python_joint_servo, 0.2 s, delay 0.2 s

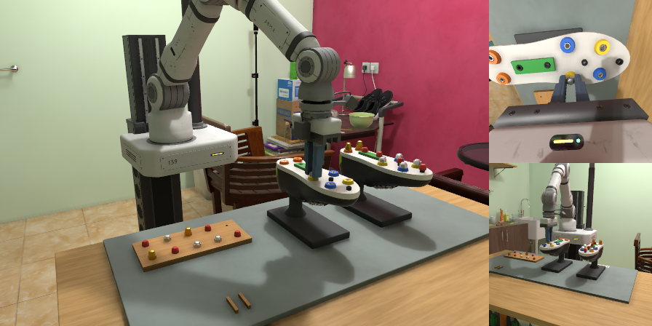R joints -10 39 88 0 54 104, 650 107 182, -1 1 -100, 100 -7 -1, 15. Torso joints 541. Base. Camera 1236 -423 445, -82 49 -30, 52 85 -2
arm.servo_j([-0.177, 0.685, 1.528, 0.008, 0.936, 1.812])
arm.gripper.move(0.015)
torso.move(0.541)
base.move(0.000, 0.000, 0.000)

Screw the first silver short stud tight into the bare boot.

arm.servo_j([-0.177, 0.684, 1.528, 0.008, 0.938, 1.815])
arm.gripper.move(0.030)
